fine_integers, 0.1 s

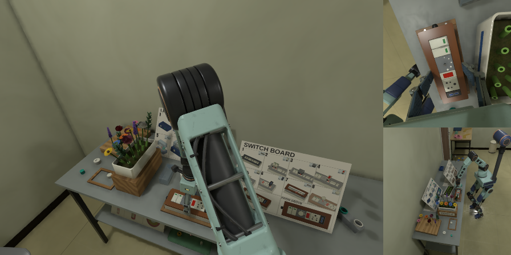R 433 67 834, 1 0 -100, 90 -44 0, 85. Base. Camera 5 123 1536, 81 -11 -57, -14 -99 0
43345,6653,83426,-26701,-16550,-130,8501,0,0,0

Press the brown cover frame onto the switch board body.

43344,6627,81985,-26660,-16540,-69,7509,3,-3,-1
